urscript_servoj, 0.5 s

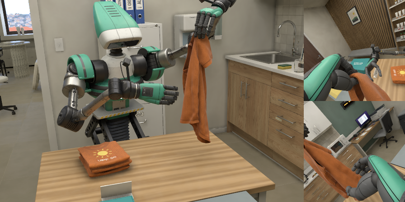R joints 60 26 -25 86 -81 67 -142, 566 -18 333, -38 89 -25, 92 39 -1, 44, tips 15 17 124, 21 76 125, 4 76 125, -13 77 122, -28 79 109. L joints 121 30 -63 45 125 -91 -28, 564 129 534, -4 -42 -91, -40 84 -36, 0, tips 13 -39 125, 21 -50 125, 3 -48 125, -12 -47 122, -28 -49 110. Torso joints 228. Base. Camera 1564 -676 641, -83 48 -28, 51 86 -4
servoj([1.0538, 0.4454, -0.4317, 1.5014, -1.4135, 1.1608, -2.4859]) # right
rq_move(139) # right
set_thumb([0.015, 0.017, 0.124]) # right
set_index([0.021, 0.076, 0.125]) # right
set_middle([0.004, 0.076, 0.125]) # right
set_ring([-0.013, 0.077, 0.122]) # right
set_little([-0.028, 0.079, 0.109]) # right
servoj([2.1107, 0.5157, -1.0972, 0.7865, 2.1838, -1.5836, -0.4814]) # left
rq_move(255) # left
set_thumb([0.013, -0.039, 0.125]) # left
set_index([0.021, -0.050, 0.125]) # left
set_middle([0.003, -0.048, 0.125]) # left
set_ring([-0.012, -0.047, 0.122]) # left
set_little([-0.028, -0.049, 0.110]) # left
set_torso([0.228])
set_base([0.000, 0.000, 0.0000])

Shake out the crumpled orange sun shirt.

servoj([1.1264, 0.3460, -0.4745, 1.3741, -1.3569, 1.2424, -2.5863]) # right
set_thumb([0.015, 0.018, 0.124]) # right
set_index([0.021, 0.077, 0.125]) # right
set_thumb([0.019, -0.074, 0.106]) # left
set_index([0.019, -0.029, 0.116]) # left
set_middle([0.005, -0.037, 0.120]) # left
set_ring([-0.012, -0.048, 0.122]) # left
